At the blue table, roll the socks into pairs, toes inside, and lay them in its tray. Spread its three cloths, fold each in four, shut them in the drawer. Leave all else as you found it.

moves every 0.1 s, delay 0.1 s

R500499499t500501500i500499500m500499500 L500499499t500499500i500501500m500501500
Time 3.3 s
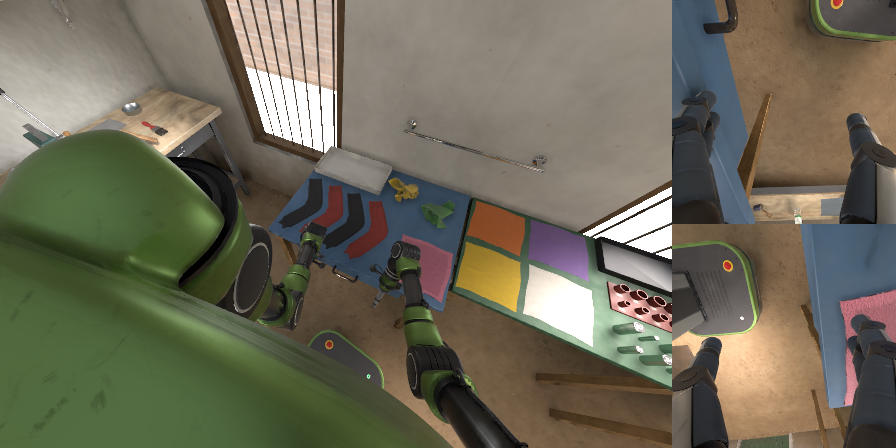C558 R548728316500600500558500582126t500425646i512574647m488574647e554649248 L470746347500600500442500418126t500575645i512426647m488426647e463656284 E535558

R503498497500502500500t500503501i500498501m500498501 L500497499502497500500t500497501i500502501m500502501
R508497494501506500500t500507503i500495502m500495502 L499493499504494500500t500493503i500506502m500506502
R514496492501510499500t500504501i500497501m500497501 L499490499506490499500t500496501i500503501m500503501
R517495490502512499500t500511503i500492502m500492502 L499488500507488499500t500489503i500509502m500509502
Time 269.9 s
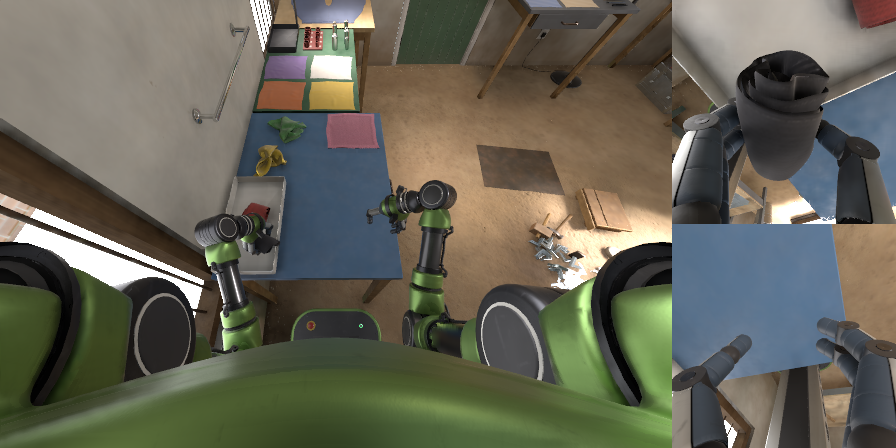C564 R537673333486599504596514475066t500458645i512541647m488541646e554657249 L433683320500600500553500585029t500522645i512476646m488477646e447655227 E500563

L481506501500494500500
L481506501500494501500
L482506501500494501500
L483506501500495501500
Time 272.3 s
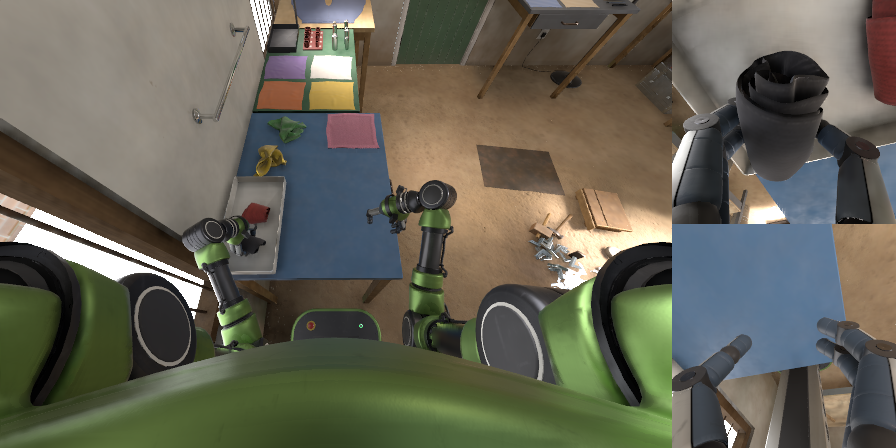C564 R537673333486599504596514475066t500458645i512541647m488541646e554657249 L419691322500600500539500592029t500522645i512476646m488477646e449656230 E500563

L498518501
L498516501500499500500
L498514501500499500500
L498509500
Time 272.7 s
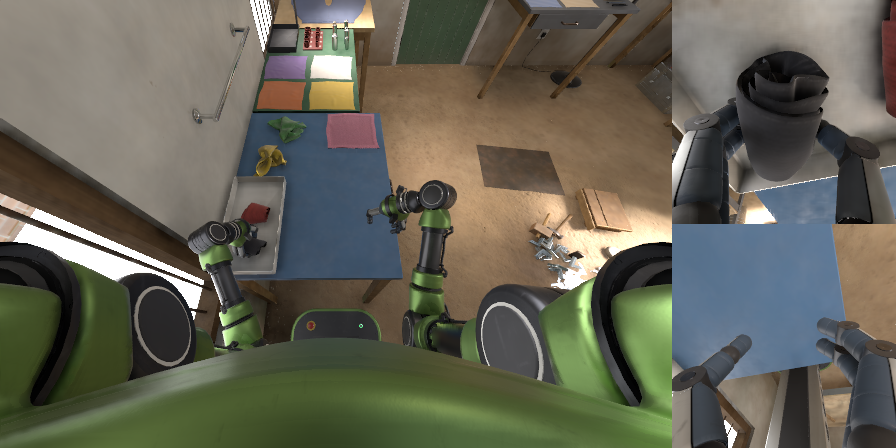C564 R537673333486599504596514475066t500458645i512541647m488541646e554657249 L418698323500600500538500593029t500522645i512476646m488477646e449656230 E500563

hold
hold
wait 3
Lt500503501i500498501m500498501
Lt500515502i500486502m500486502
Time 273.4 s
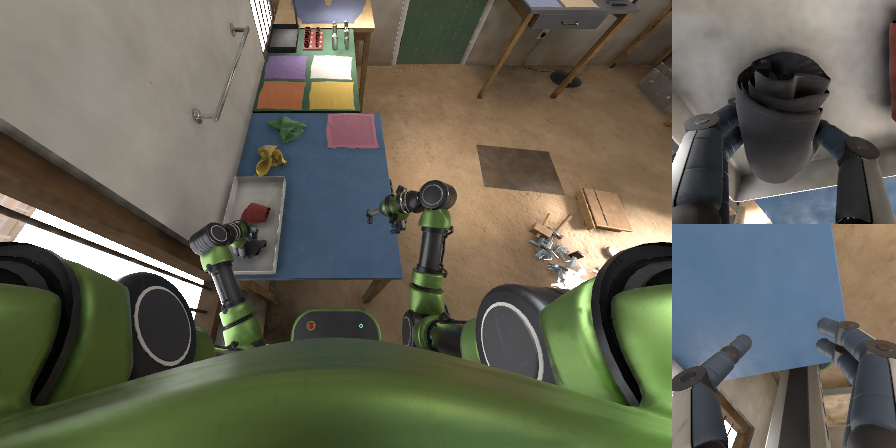C564 R537673333486599504596514475066t500458645i512541647m488541646e554657249 L418699323500600500537500593029t500522645i512476646m488477646e449656230 E500563

Lt500529501i500474501m500473501
Lt500530499i500472499m500471499
hold
Lt500510499
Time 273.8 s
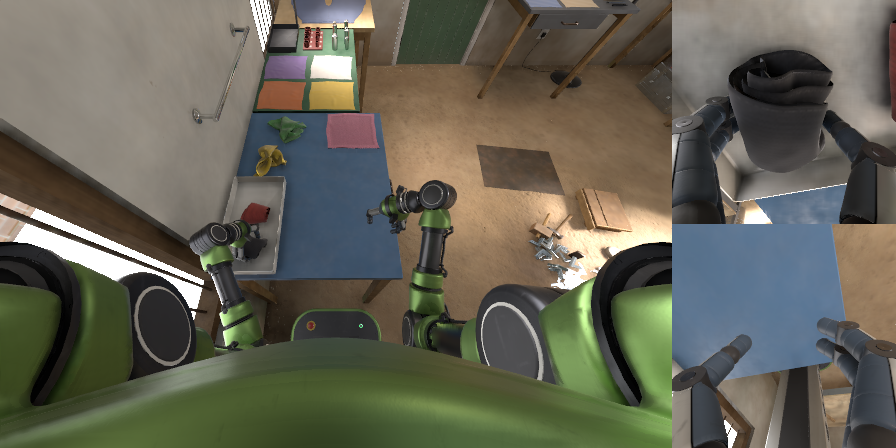C564 R537673333486599504596514475066t500458645i512541647m488541646e554657249 L418699323500600500537500593083t500551646i512451648m488451648e449656230 E500563

hold
hold
hold
hold
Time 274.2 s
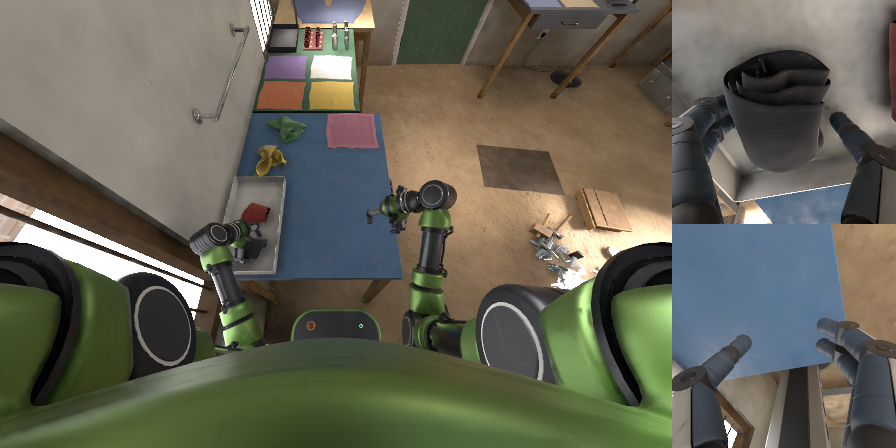C564 R537673333486599504596514475066t500458645i512541647m488541646e554657249 L418699323500600500537500593095t500557646i512445647m488445646e449656230 E500563

hold
hold
L501492499
L501484499500501500500
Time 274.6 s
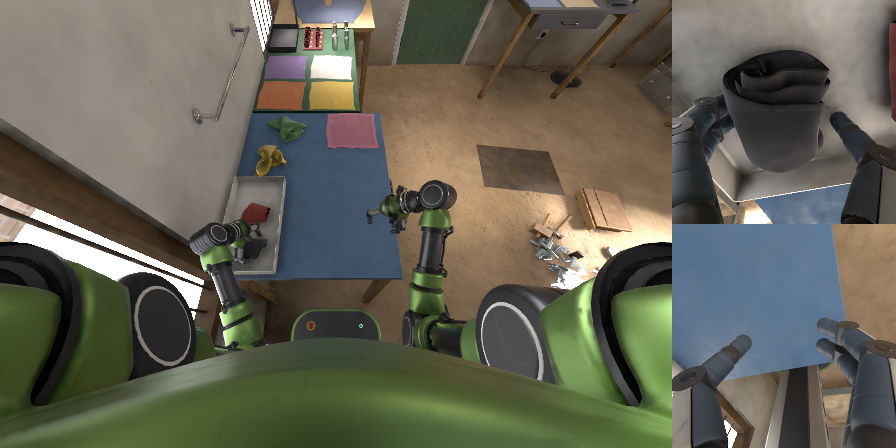C564 R537673333486599504596514475066t500458645i512541647m488541646e554657249 L418699323500600500537500593095t500557646i512445647m488445646e449656230 E500563

L501477499
L501475499500502500500
L501475499500502500500
L502475500500503500500t500497500i500502500m500502500
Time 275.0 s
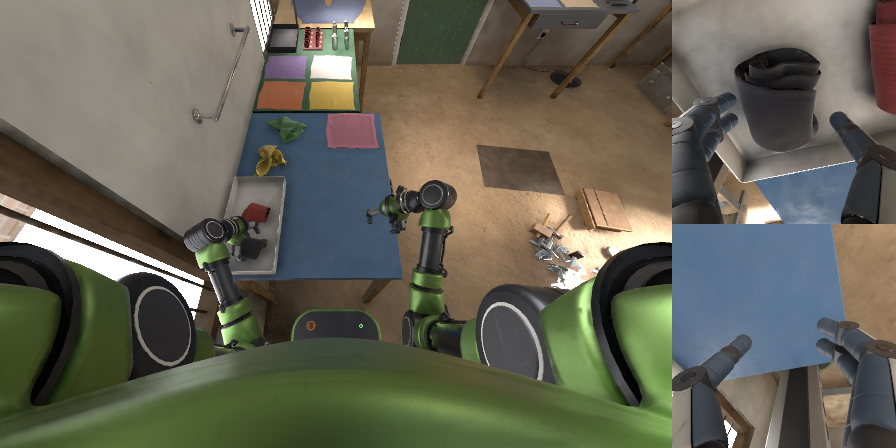C564 R537673333486599504596514475066t500458645i512541647m488541646e554657249 L418692323500600500539500592095t500557646i512445647m488445646e448656231 E500563

L505476500500506500500t500494501i500505501m500506501
L510476500500510500500t500498500i500504500m500504500
L518478500500513500500t500495500i500505500m500505500
L525479500500515500500t500486499i500511500m500511500
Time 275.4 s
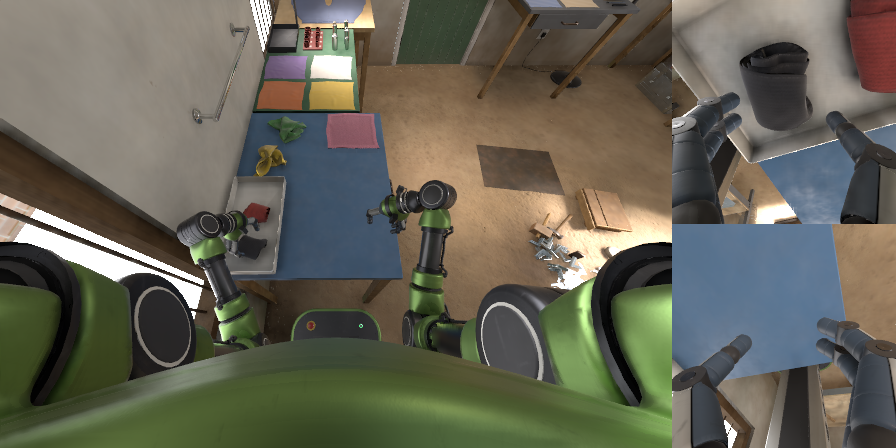C564 R537673333486599504596514475066t500458645i512541647m488541646e554657249 L420684323500600500546500589087t500553646i512449647m488449647e447656233 E500563

L529481501500516499500t500496500i500503500m500503500
L531483501500516499500t500494500i500506500m500506500
L530487502501515498500t500503500i500499500m500499500
L529490503502515497500t500501500i500501500m500501500
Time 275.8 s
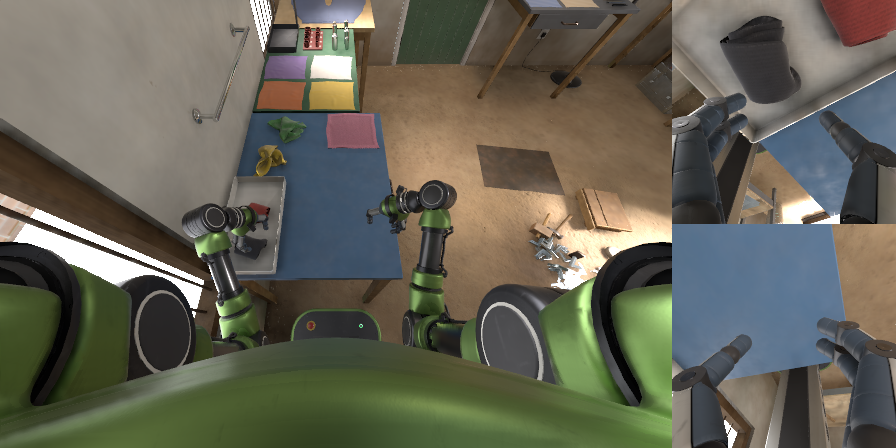C564 R537673333486599504596514475066t500458645i512541647m488541646e554657249 L430677324500600500562500578073t500545646i512455647m488456647e445656235 E500563

L528492504502515497500i500499500m500499500
L527492504503515496500t500500499i500501500m500501500
L526493505503514496500t500495500i500503500m500504500
L526494506503514496500t500498500i500502500m500502500
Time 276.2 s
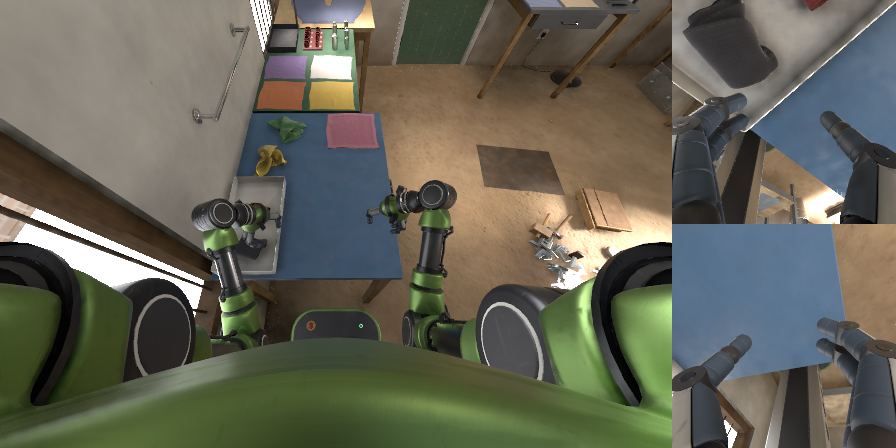C564 R537673333486599504596514475066t500458645i512541647m488541646e554657248 L440674325504600503575495566073t500546645i512455647m488456647e444657236 E500563

L525495507502513496500t500493500i500506500m500506500
L525496508502513496500t500499500i500501500m500501500
L523497508502512497500
L522497508502511497500t500501500i500499500
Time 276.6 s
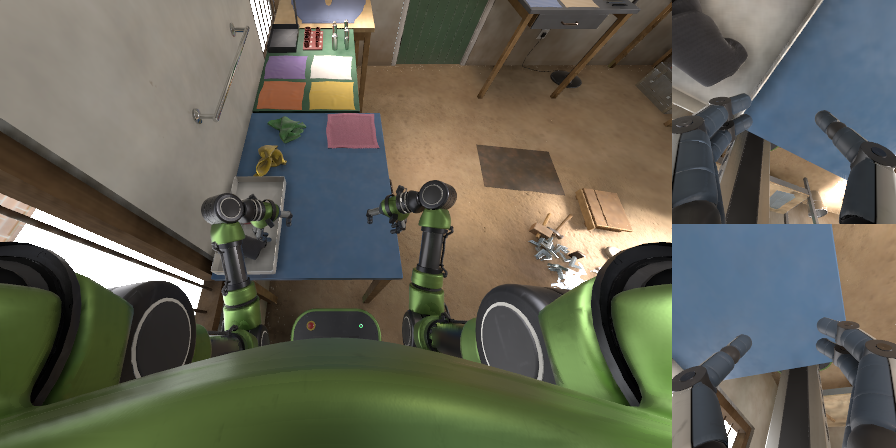C564 R537673333486599504596514475066t500458645i512541647m488541646e554657248 L449673328509600504584490553065t500541646i512459647m488460647e443657239 E500563

L520498507502510497500
L517498506502509497500
L511499504
hold
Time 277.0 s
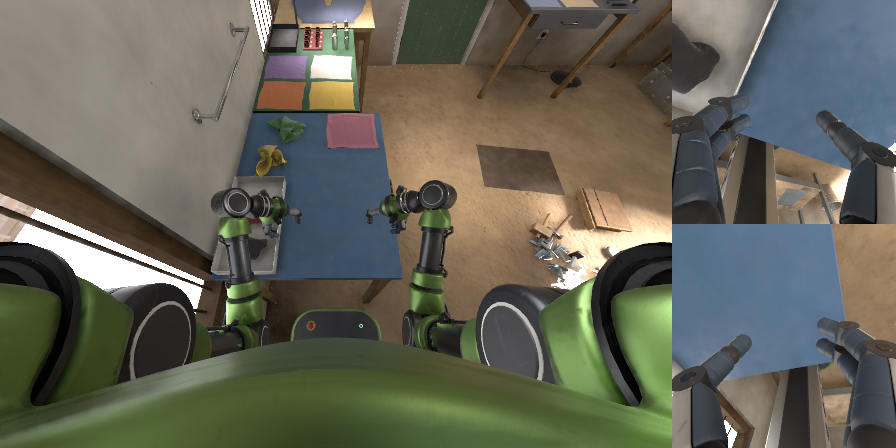C564 R537673333486599504596514475066t500458645i512541647m488541646e553657248 L456672331512599506590487542066t500542646i512459647m488459647e442657243 E500563

hold
L501499499
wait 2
B497494505
B492483513
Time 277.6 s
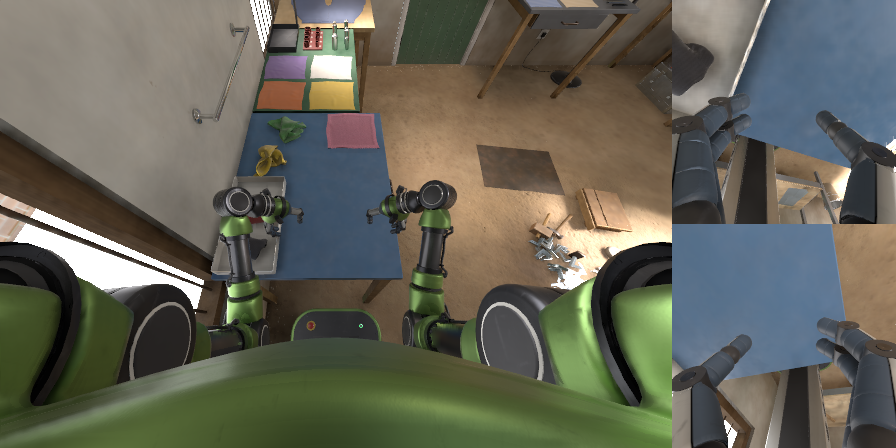C564 R537673333486599504596514475066t500458645i512541647m488541646e554657248 L457672331513599506590486541066t500542646i512459647m488459647e442657243 E500563

L501499498 B487471522
B482461529
B478452535
B476446540
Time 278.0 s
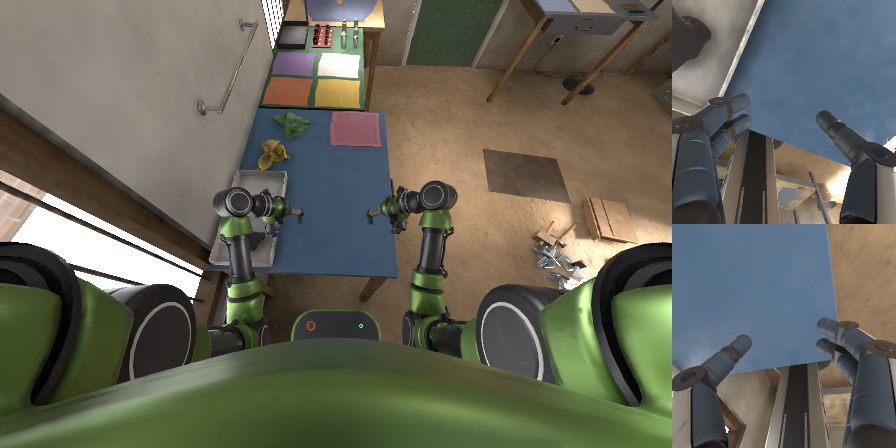C563 R541671335487599504596514475066t500458645i512541647m488541646e558655250 L461671333513599506590486541066t500542646i512459647m488459647e447655245 E500563

B475443543
B475443543
B476445541
B478450538
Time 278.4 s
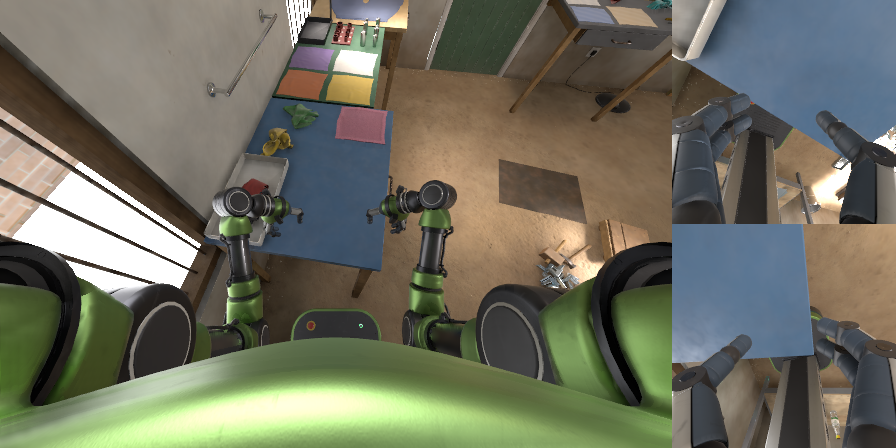C563 R542673338486599504596514476066t500458645i512541647m488541646e560657254 L462673335513599506589486542066t500542646i512459647m488459647e449657248 E500563

B481457533
B484466526
B489476518
B494488510
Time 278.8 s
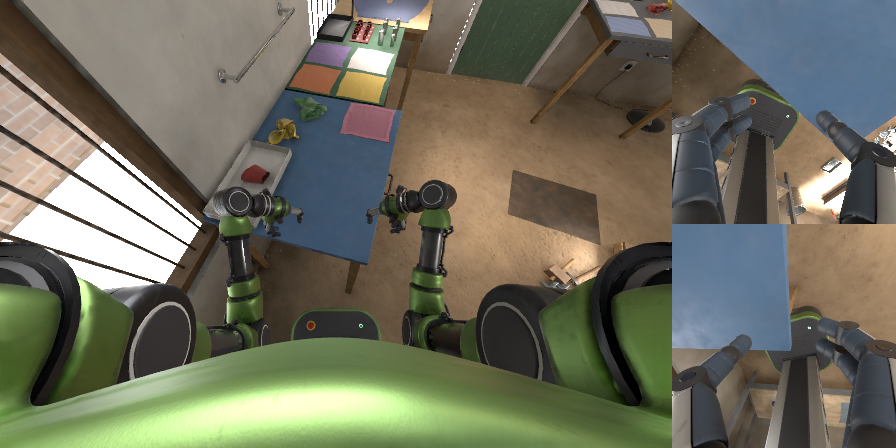C563 R540672336486599504596515477066t500458645i512541647m488541646e557656252 L460671333512599506589486542066t500542646i512459647m488459647e446656245 E500563

B499495505
B500494506
B499486513
B498478521
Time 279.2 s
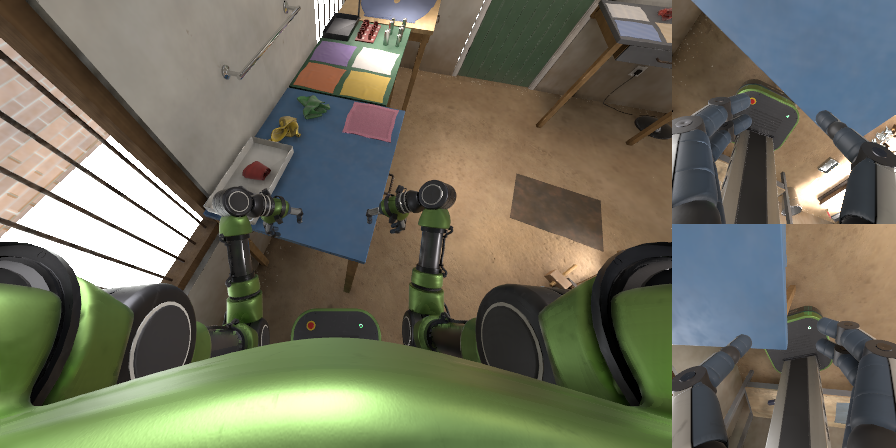C564 R540671333486599504596514474066t500458645i512541647m488541646e556655248 L459670332513599506590486541066t500542646i512459647m488459647e445655244 E500563

B498470528
B497464534
B497458540
B497452545
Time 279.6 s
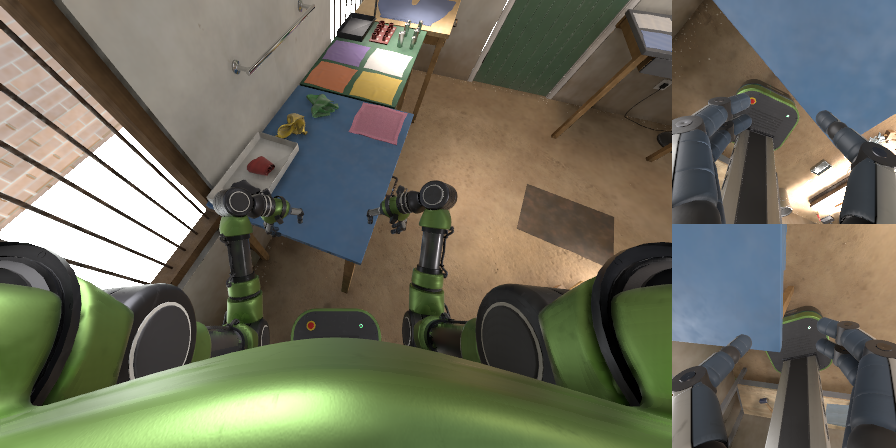C563 R541671337486599504596514476066t500458645i512541647m488541646e558655253 L460670335513599506590486542066t500542646i512459647m488459647e447655248 E500563

B498447550
B498443555
B498439559
B497435562
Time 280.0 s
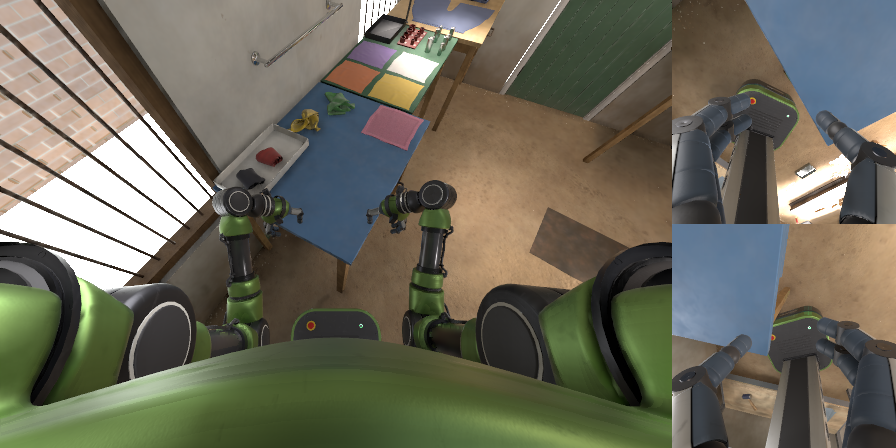C563 R539670338486599503596514478066t500458645i512541647m488541646e558654254 L459669334513599506589486544066t500542646i512459647m488459647e447654246 E500563

B497432565
B497431567
B498430568
B498429568
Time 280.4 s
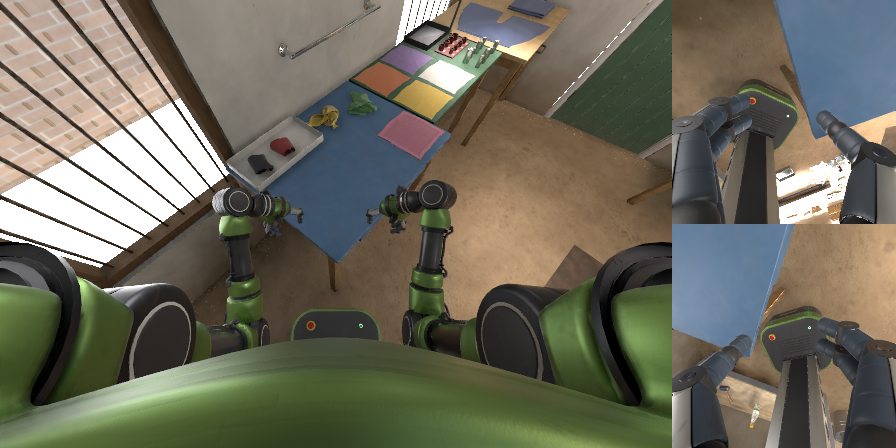C563 R542671339486599503596514478066t500458645i512541647m488541646e560655256 L461670335513599506589486543066t500542646i512459647m488459647e449655248 E500563

B498429568
B498430567
B498432565
B497435562
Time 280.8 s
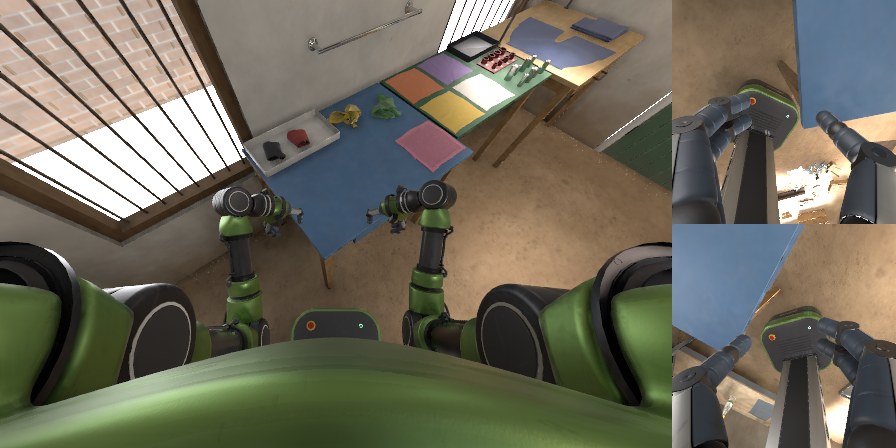C564 R542673336486599503596514478066t500458645i512541647m488541646e561656253 L462672332513599506589486544066t500542646i512459647m488459647e450657244 E500563

B497438559
B497442556
B498446552
B498452546
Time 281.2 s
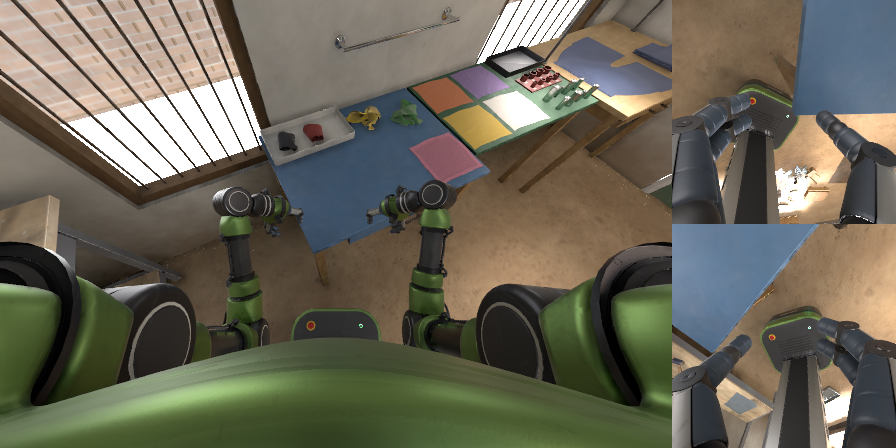C563 R540672336486599503596514477066t500458645i512541647m488541646e558656253 L460671333513599506589486543066t500542646i512459647m488459647e447656245 E500563

B498458541
B497464535
B498470529
B498477522
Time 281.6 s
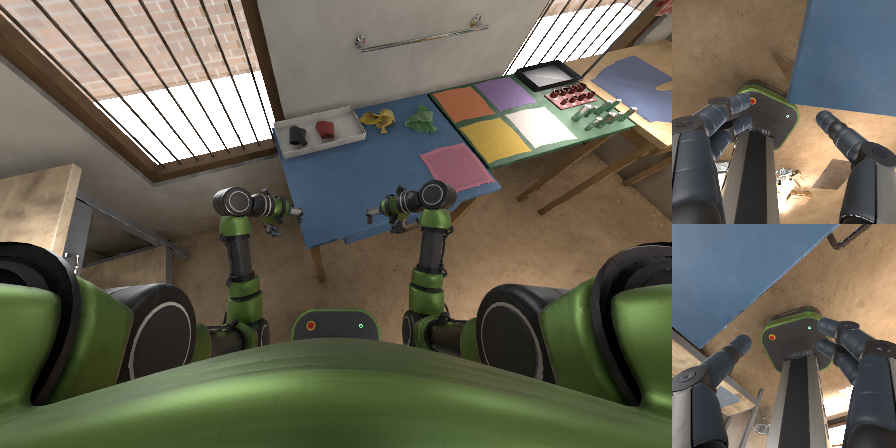C562 R536672336486599504596514475066t500458645i512541647m488541646e552655252 L455671335513599506590486541066t500542646i512459647m488459647e440656247 E500563

B499484515
B499491508
B500496503
B502495502
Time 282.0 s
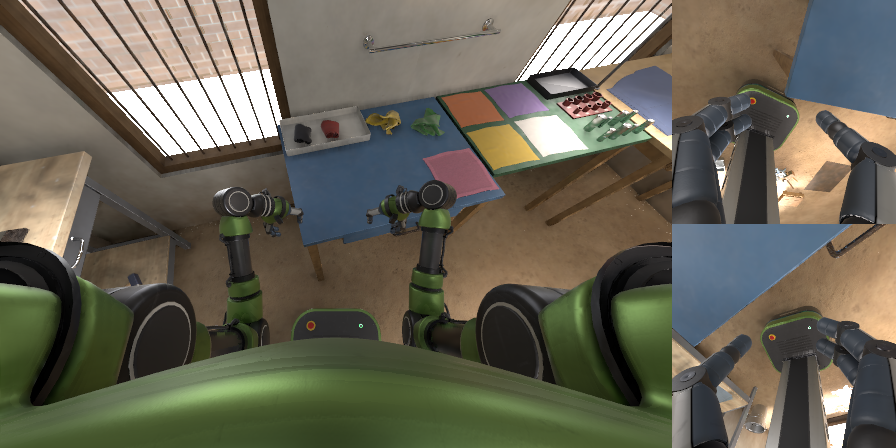C563 R538670338486599504596514474066t500458645i512541647m488541646e554654253 L458669337513599506590486540066t500542646i512459647m488459647e442654249 E500563

B505489503
B508481505
B511474506
B514468507
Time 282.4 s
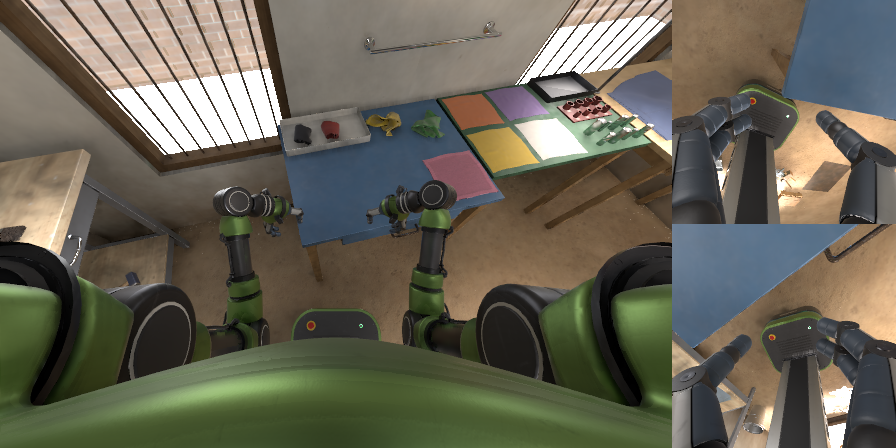C563 R540672337487599504595514474066t500458645i512541647m488541646e556656253 L460672337513599506591486540066t500542646i512459647m488459647e445656249 E500563

B517462509
B519457511
B521453512
B523449513
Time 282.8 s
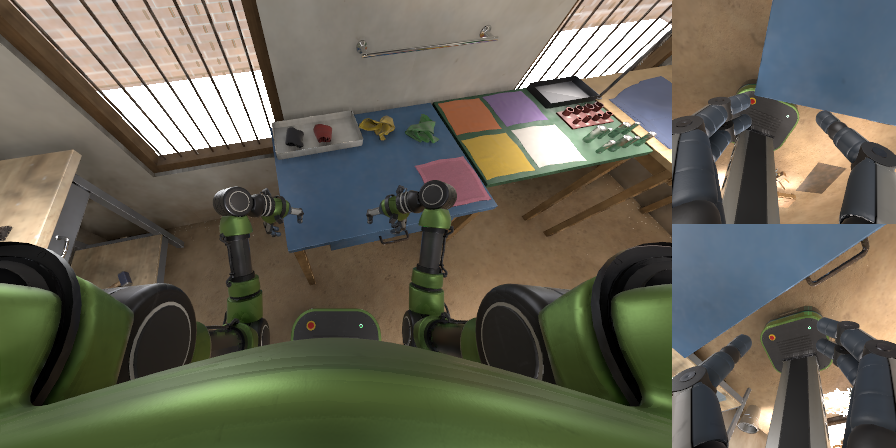C562 R539669341486599504596514475066t500458645i512541647m488541646e556653256 L459669339513599506590486541066t500542646i512459647m488459647e444653251 E500563

B525444514
B526441514
B528439515
B529437516
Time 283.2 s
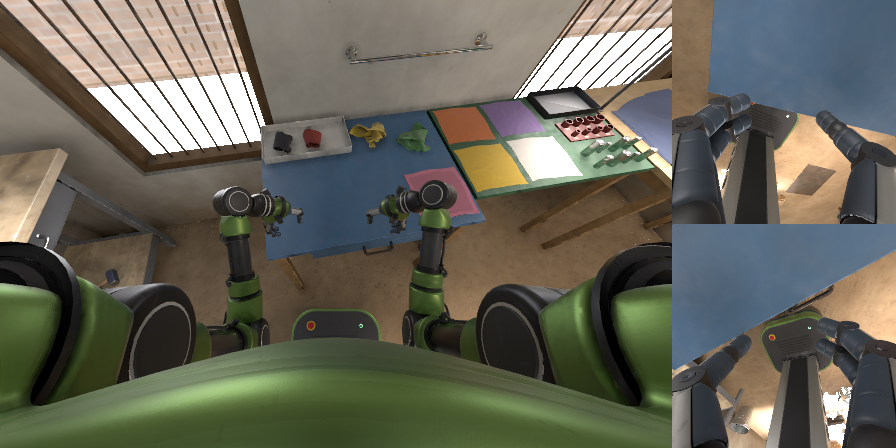C563 R542671339486599504596514475066t500458645i512541647m488541646e558655255 L461671337513599506590486541066t500542646i512459647m488459647e447655249 E500563

B529435516
B529435516
B529435516
B529436516
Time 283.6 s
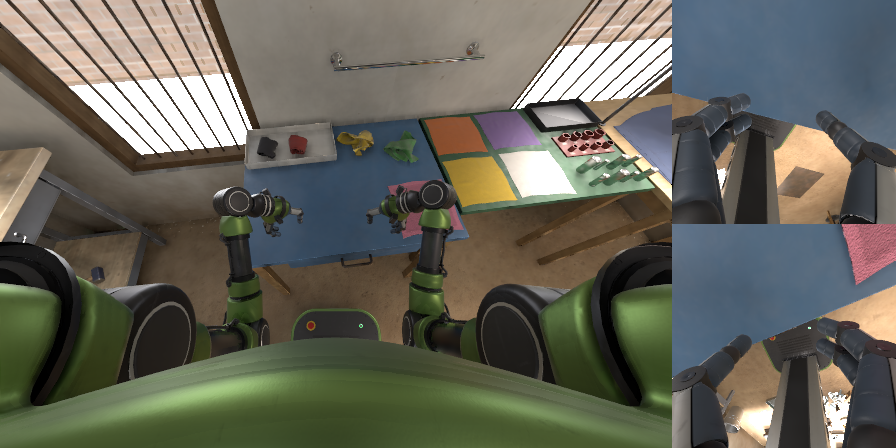C565 R545674335486599504596514475066t500458645i512541647m488541646e561657251 L465673334513599506590486541066t500542646i512459647m488459647e450657246 E500563

B528437516
B527440515
B526442514
B525446513
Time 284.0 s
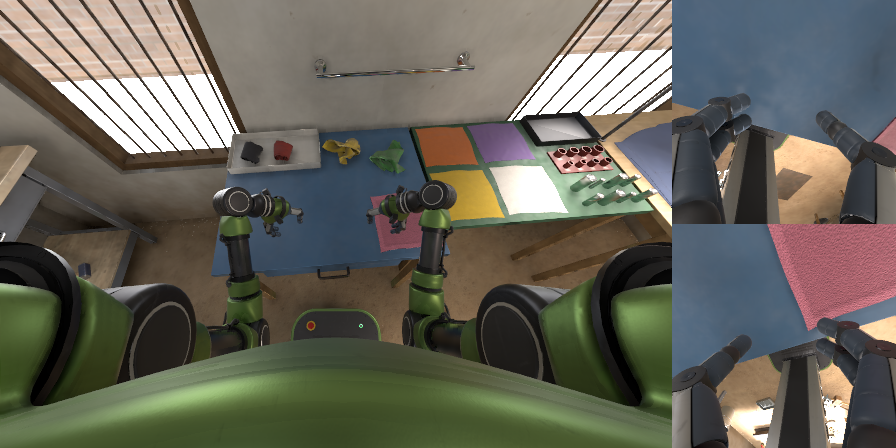C563 R543676335486599504595514473066t500458645i512541647m488541646e558659251 L463675335513599505591486540066t500542646i512459647m488459647e447660248 E500563

B523450513
B520454512
B517459510
B515465508
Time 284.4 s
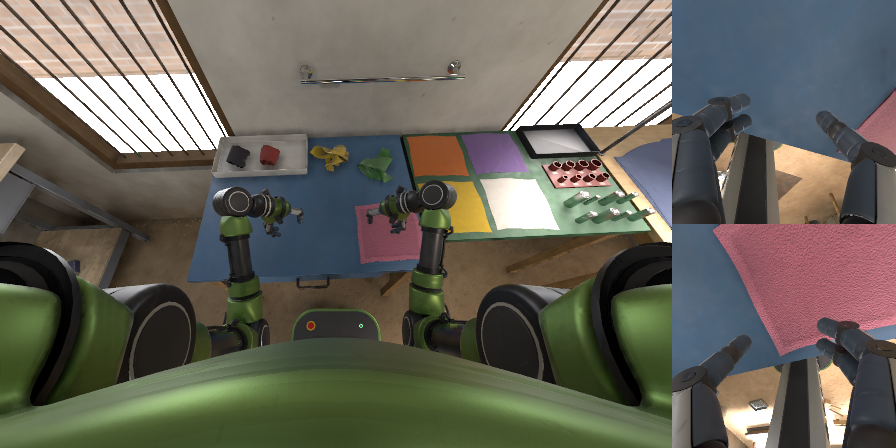C564 R536670336486599503596514477066t500458645i512541647m488541646e554653252 L456669333512599506589486543066t500542646i512459647m488459647e443654245 E500563

B513471507
B510477506
B507483504
B505490503
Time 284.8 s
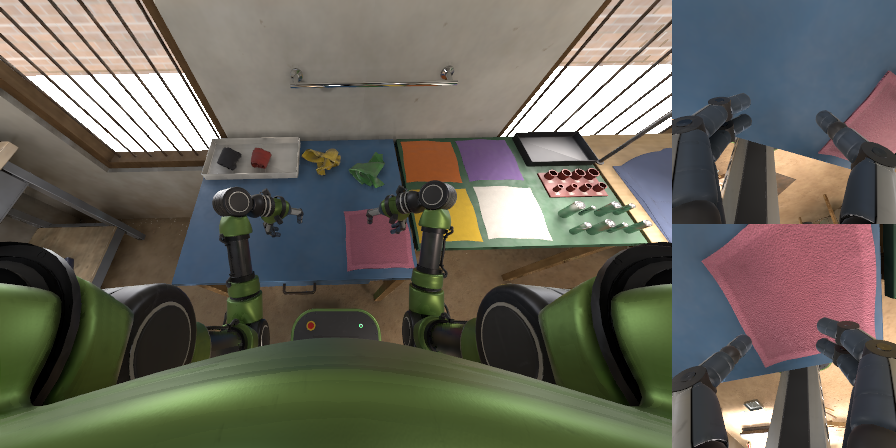C564 R543675334486599504596514476066t500458645i512541647m488541646e560659249 L463674331512599506590486542066t500542646i512459647m488459647e449659243 E500563

hold
hold
R499499500t500501500i500499500
R506499507501501501500
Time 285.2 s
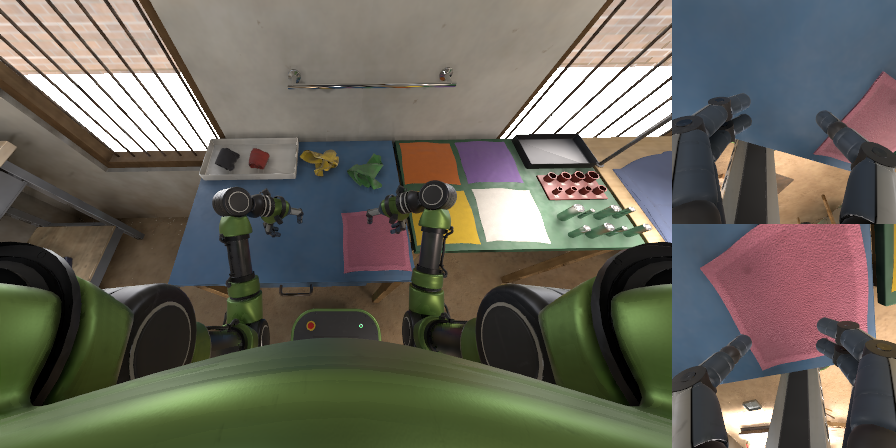C563 R538670336486599504596514475066t500458645i512541647m488541646e553654252 L457670335513599506590486541066t500542646i512459647m488459647e442654247 E500563

R514500517501503503500
R519501524502505504500t500504500i500497500m500497500
R521500527502505504500t500503500
R521500529503506504500t500503500
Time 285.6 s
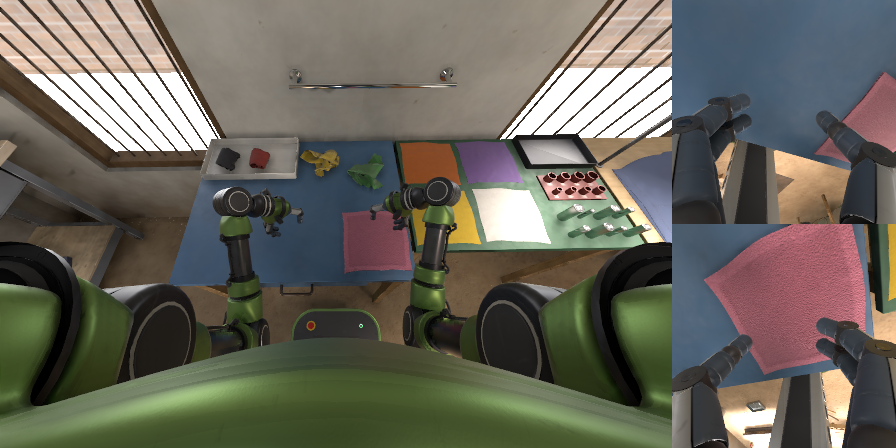C563 R542670341484599505594517472064t500459645i512540647m488540646e555654256 L458670335513599506590486541066t500542646i512459647m488459647e443654248 E500563

R520501530503506505500i500498500m500498500
R519502531503506505500t500503500i500498500m500498500
R518502532503506505500t500502500i500497500m500497500
R517503533503507505500t500503500
